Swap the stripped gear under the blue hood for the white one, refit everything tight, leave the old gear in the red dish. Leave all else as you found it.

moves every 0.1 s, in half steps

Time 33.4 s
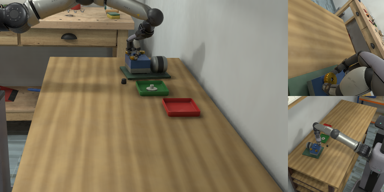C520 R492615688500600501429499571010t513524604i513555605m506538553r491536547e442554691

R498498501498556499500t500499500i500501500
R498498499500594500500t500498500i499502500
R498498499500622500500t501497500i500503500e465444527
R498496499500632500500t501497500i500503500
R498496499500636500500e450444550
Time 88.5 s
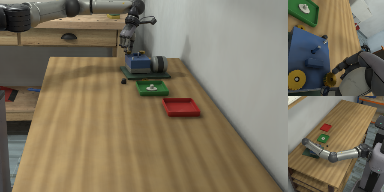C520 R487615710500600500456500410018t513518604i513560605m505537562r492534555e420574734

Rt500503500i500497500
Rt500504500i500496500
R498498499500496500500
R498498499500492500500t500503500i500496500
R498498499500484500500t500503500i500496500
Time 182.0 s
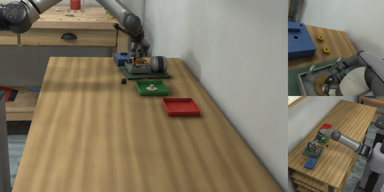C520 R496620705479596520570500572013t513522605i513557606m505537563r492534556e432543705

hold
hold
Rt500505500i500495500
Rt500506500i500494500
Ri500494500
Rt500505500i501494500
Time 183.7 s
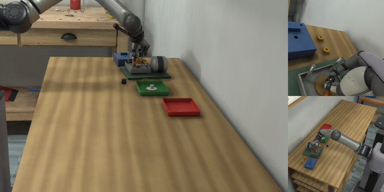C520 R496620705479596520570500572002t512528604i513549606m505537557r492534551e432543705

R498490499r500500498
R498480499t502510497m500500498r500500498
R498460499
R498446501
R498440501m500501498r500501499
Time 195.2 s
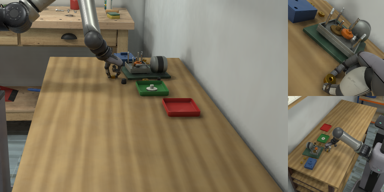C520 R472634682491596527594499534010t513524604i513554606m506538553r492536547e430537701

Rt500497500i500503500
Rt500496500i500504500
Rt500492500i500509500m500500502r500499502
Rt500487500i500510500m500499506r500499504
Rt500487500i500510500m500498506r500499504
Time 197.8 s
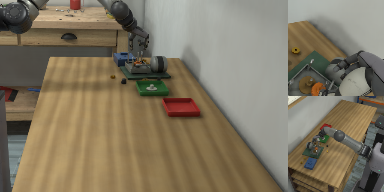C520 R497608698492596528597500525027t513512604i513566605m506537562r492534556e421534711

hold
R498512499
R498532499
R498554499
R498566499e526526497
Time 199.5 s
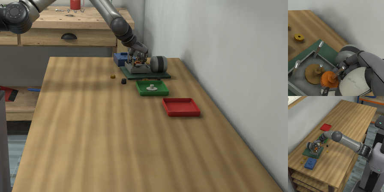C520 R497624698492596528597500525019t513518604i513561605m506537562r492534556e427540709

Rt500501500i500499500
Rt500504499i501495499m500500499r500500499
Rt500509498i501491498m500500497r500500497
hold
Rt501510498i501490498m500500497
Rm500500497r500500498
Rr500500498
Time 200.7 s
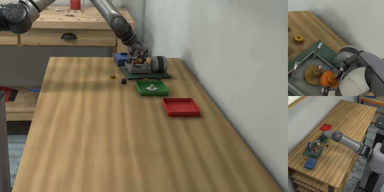C520 R497622698493596529597500525017t513519604i513559605m506537554r492534549e427539710

R498438501m500501498r500501498
R498426501
R498426501
R498444499
R498468499r500501499
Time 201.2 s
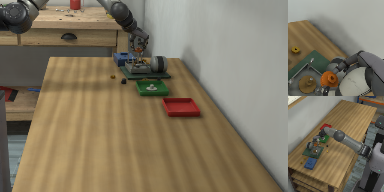C520 R497608698493596528597500525017t513519604i513559605m506538553r492535548e422534711

hold
hold
hold
R474490509500492500500
R449484518500482500500
R415482531500468500500t501508499i501492499e456472514
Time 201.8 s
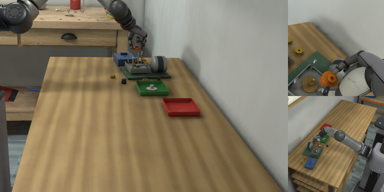C520 R494606700491596528596500529017t513519604i513559605m506538553r492536547e419532712

R395488537500458500500e447470515
R387504541500454500500e450474514
R392518539499456502500
R409536533499462502500
R427550526499470502500i501493498
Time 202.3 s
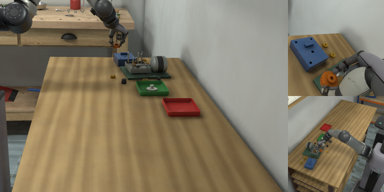C520 R472608708483596524582500557017t513519605i513560605m506538553r492536547e409527714

R451562517500480500500t500507498
R472568508
R489568503e540526499
R496566501
R498566499
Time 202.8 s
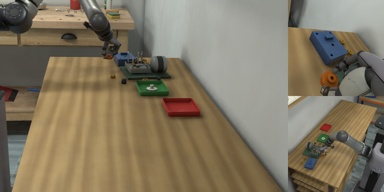C520 R466623710481596522577500564018t513519604i513560605m506538553r492536547e414530714

R498564499
R498554499
R498542499500500500500
R498524499
hold
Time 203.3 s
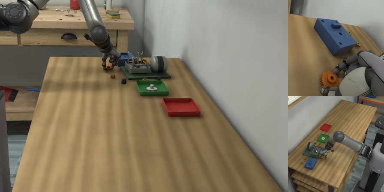C520 R466634710481596522577500564018t513519604i513560605m506538553r492536547e422535712

hold
hold
Rt500506499i500495499
R498498501t500502500i500498500
Rt500499500i500501500
Rt500498500i500502500
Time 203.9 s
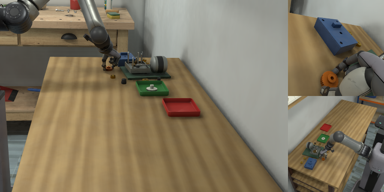C520 R466634710481596522577500564020t513518604i513561605m506538553r492536547e422535712

Rt500497500i500503500
Rt500496500i500504500
Rt500496500m500499502r500499502
Ri500503500m500499505r500499504
Rt500498500r500498505
Rm500500505r500498505
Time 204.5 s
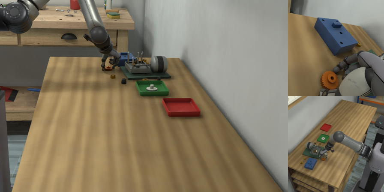C520 R466634710481596522577500564026t513513604i513566605m506537557r492535550e422535712

Rm500500505r500499504
Ri500501500r500500503
R498498499
R498490499r500500501
R498482499m500500501r500500501
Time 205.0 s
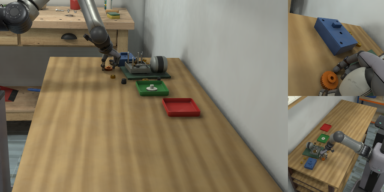C520 R466634710481596522577500564027t513512604i513567605m506537562r492534555e422535712

R498472501
R498468501
hold
R498488499
hold
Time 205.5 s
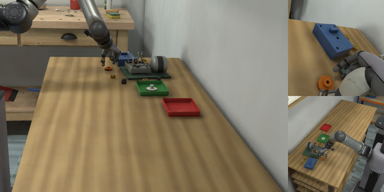C520 R466629710481596522577500564027t513512604i513567605m506537562r492534555e418533713

hold
R500468500t500504500i500496500
R504438499t500505500i500495500
R515412498500498500500
R530406497500496500500t500504500i500496500e470480502
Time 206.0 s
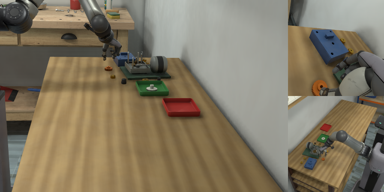C520 R467621710481596522577500564021t513516604i513562605m506537562r492534555e414529713

R561416493500494500500t500504500i500496500e500496494
R587434489500492500500i500496500e532514483
R609462485500490500500t500501500i500499500e566530470
R614482482500490500500t500504499i500496499m500500499r500500499e580544462
R599496484500490500500t500502500i500499500m499500500r499500500
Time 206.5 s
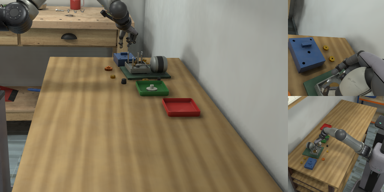C520 R486608707479596521572501569015t513520604i513558605m506537562r492534555e421532709

R574500489t500502500i500498500r500500499
R542500494501496498500t500505499i501494499m500500498r500500498
R517500499t500500501i500500501m500500501r500500501
Rt500502500i500498500m501500500r500500501
Rt499498501i499503501m500500501
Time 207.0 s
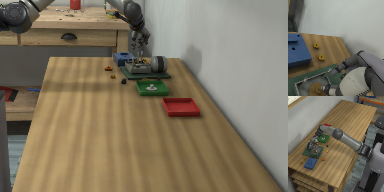C520 R496608705479596520570500571010t513523604i513555605m505537562r492534555e428537705

Rt500498500
R498502499
R498520499t500499500
R498544499
R498564499
R498570499
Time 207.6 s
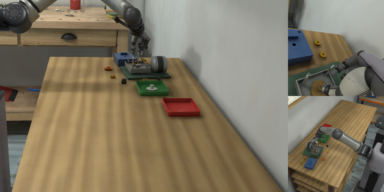C520 R496615705479596520570500571013t513521604i513557606m505537562r492534555e430539704

R498560501
R498546501e517524499
R498526499
hold
hold
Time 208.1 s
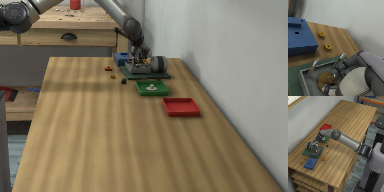C520 R496624705479596520570500571013t513521604i513557606m505537562r492534555e433543703

hold
Rt500505500i500495500
Ri500494500
Rt500505500i501494500
Rt500505500i501493500
Rt500504500i501494500
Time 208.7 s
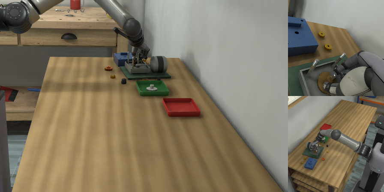C520 R496624705479596520570500571005t513527605i513551606m505537562r492534555e433543703

Ri500499499
Rt500504499i501494498
Rt501508497i502490496m500500498r500500498
Rt501510497i502488496m500500497
Rt501510497i502488496r500500497
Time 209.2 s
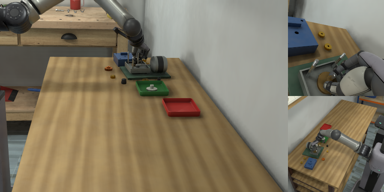C520 R496624705479596520570500571002t513528604i514549606m505537560r492534554e433543703

Ri501488496m500500497
Rr500500498
Rm500500497r500500498
hold
R498496499t502510497m500500497r500500498
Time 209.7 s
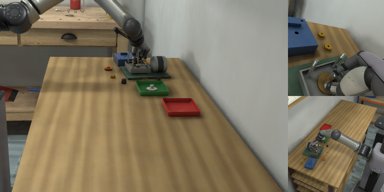C520 R496624705479596520570500571002t512528604i513549606m505537556r492534551e433543703

R498486499
R498472499m500500498r500501498
R498448501
R496428501i502489496m500501498r500501498
R496422501
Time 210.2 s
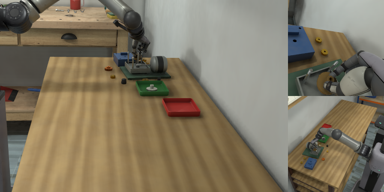C520 R496615705479596520570500571003t513528605i513549606m505538553r492535548e431540704

R498430499
R498454499
Rr500501499
hold
hold
R512480489501512498500
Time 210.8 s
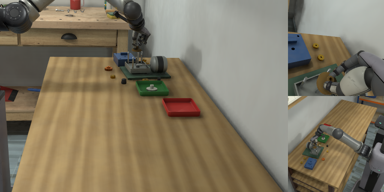C520 R496608705479596520570500571003t513528605i513549606m505538553r492536547e428537704

R529464473501526498500
R558462446502552499500t501509497i501491497e510508495
R579474424505572497500e521520492
R597488408503588497500
R605494402504594495500
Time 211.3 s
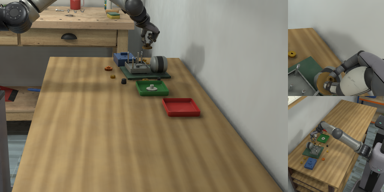C520 R509602693490595528592499539003t513528604i513549606m505538553r492536546e431539703

R607496401504598495500
R607498401502598494500r500500501
R606502405502596494500
R600510409500592494500t501508498
R589524420500582494500
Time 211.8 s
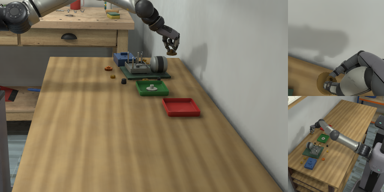C520 R533603672513595529595497468003t513528604i513549606m505538553r492536547e439551699

R575540433498570493500
R552554453500548494500
R531558472499530496500
R512542487
hold
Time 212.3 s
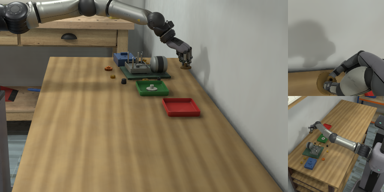C520 R544613661525594522578494437003t513527605i513548606m505538553r492536547e445565693

hold
hold
B500500499
B499503490
B499507473
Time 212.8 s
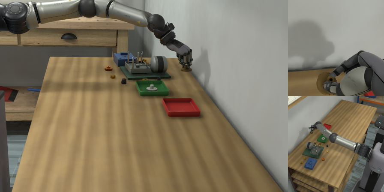C520 R544614657525594521576494436003t513527605i513548606m505538553r492536547e445566692

B498511456
B497514444
B497515439
B498515441
B498512452
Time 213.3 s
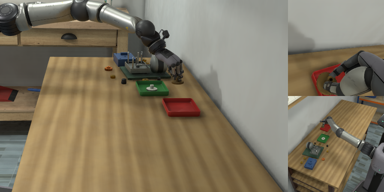C520 R531614614529594516562494422003t513527605i513548606m505538553r492536547e442566670

B498508468
Ri501492498
R501500502
hold
hold
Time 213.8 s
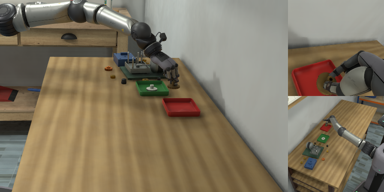C520 R529614607530594514559494419003t513528605i513549606m505538553r492536547e440566663

hold
hold
hold
R498502501
R501522498
R502548494
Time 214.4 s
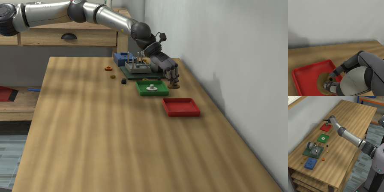C520 R528615607530594514559494419003t513528605i513549606m505538553r492536547e441566663

R505568491501500498500
R505576491
R504564495
R501548496
R498524499
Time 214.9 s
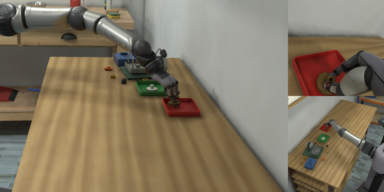C520 R530629605530594514559493419003t513528605i513549606m505538553r492536547e441573657

R498510501
hold
hold
hold
Rt501505499i501496499
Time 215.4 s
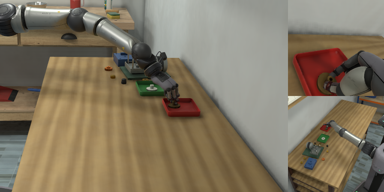C520 R530631605530594514559493419003t513528605i513549606m505538553r492536547e441574657

Rt500499500i500499500
Rt500498500i500501500
Rt500497500i500503500
Rt500497500i499504500
Rt500494500i499508499m500500502r500499502
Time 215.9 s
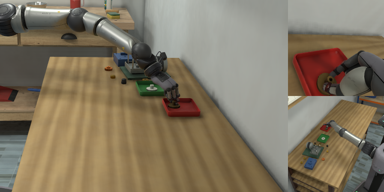C520 R530631605530594514559493419008t513525605i513552606m505538553r492536547e441574657

Rt500497500m500501503r500499504
Ri500504499m500499504r500498505
Ri500501500m500499506r500499505
Rr500499504
Rm500501503
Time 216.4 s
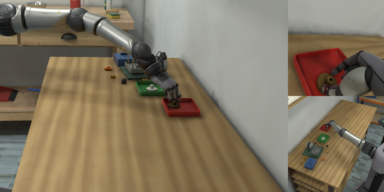C520 R530631605530594514559493419013t513522605i512558606m505537559r492534554e441574657

Rm500500502
R496482501r500500501
R496454501
R488434519500488500500m500500501
R472430552501468502500m500500501
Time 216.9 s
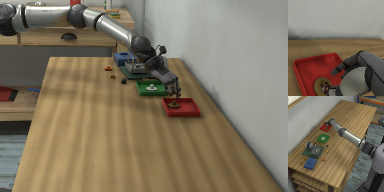C520 R529624606530594516562494422013t513522605i512558606m506537561r492534555e441571659

R453444586501444504500
R438470615500424506500
R430492629500412508500
R430506636500408508500e475436528
R438514621498418508500
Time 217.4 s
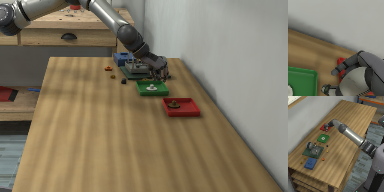C520 R516619632512595528595497468013t513522605i512558606m506537562r492534556e436551669

R450520596498436506500
R466520563499458504500
R481514534
hold
hold
